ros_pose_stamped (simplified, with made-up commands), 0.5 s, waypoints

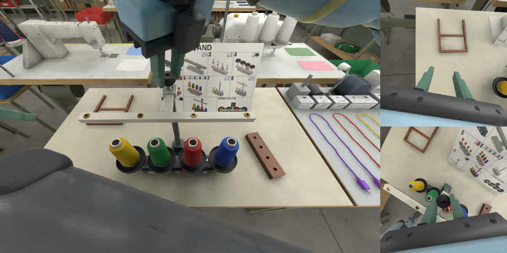R 414 129 1083, 14 24 -96, 89 -46 1, 29. L 300 544 955, 50 2 -87, 4 -100 0, 46. Base. Head 17 53. Camera 210 22 1220, 57 17 -80, 29 -96 0
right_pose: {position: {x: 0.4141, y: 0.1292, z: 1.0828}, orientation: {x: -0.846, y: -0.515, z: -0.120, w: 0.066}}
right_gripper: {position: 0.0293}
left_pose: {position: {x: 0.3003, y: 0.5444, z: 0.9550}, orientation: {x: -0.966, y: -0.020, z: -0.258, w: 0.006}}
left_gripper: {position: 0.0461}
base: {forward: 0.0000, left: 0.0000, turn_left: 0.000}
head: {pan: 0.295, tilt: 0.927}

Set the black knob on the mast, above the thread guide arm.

right_pose: {position: {x: 0.4144, y: 0.1293, z: 1.0743}, orientation: {x: -0.846, y: -0.515, z: -0.121, w: 0.066}}
right_gripper: {position: 0.0523}
base: {forward: 0.0000, left: -0.0001, turn_left: 0.000}
